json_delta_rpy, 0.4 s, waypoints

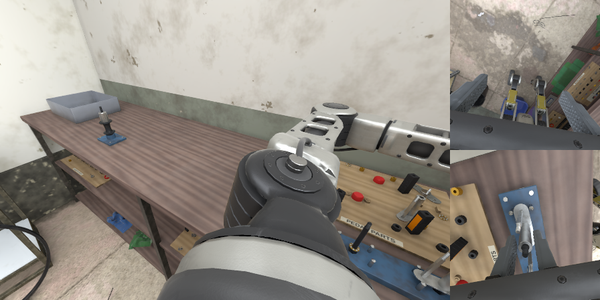R -312 -361 97, 0 0 -100, 30 95 0, 26. L 452 108 357, 0 0 -100, 0 -100 0, 110. Base. Head -74 32. Camera 64 -87 455, 23 -82 -52, -96 -27 0

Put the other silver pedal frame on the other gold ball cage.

{"right": {"position": {"x": -1.0, "y": -4.1, "z": 36.2}, "rotation": {"roll": 0.0, "pitch": 0.0, "yaw": 0.5}}, "left": {"position": {"x": -0.5, "y": 0.7, "z": 0.1}}, "base": {"forward": 0.1, "left": 0.0, "turn_left": 0.0}, "head": {"pan": 0.1, "tilt": 0.0}}
